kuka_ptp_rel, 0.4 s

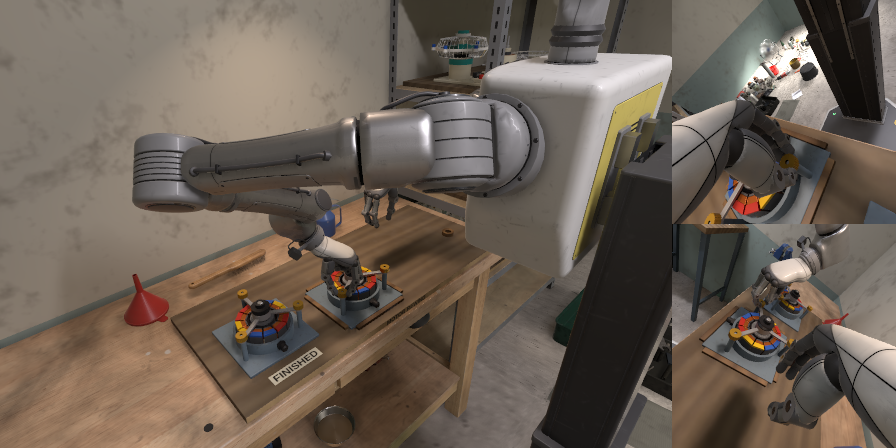R joints 66 61 -90 123 77 -32 -10, 512 -118 171, 0 0 -100, 9 100 0, 40, tips 14 22 134, 25 79 136, 6 79 135, -11 44 71. L joints 70 56 -100 121 103 -38 -65, 418 133 104, 2 0 -100, 59 81 1, 16, tips 16 -34 134, 26 -67 135, 7 -67 135, -11 -45 61. Torso joints 933. Base. Camera -172 654 709, 67 -58 -47, -67 -74 -4

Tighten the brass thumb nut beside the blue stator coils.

R: PTP_REL {A1 -0.20, A2 0.11, A3 -0.03, A4 0.16, A5 -0.38, A6 0.10, A7 0.14}
R: GRIP(39.8)
L: PTP_REL {A1 3.48, A2 -11.35, A3 1.06, A4 -7.24, A5 4.76, A6 -25.96, A7 -32.90}
L: GRIP(1.4)
L: SET_thumb({thumb_x -1.1, thumb_y 0.5, thumb_z -0.2})
L: SET_ring({ring_x 0.0, ring_y -1.1, ring_z -0.6})
SET_torso({t1 1.3})
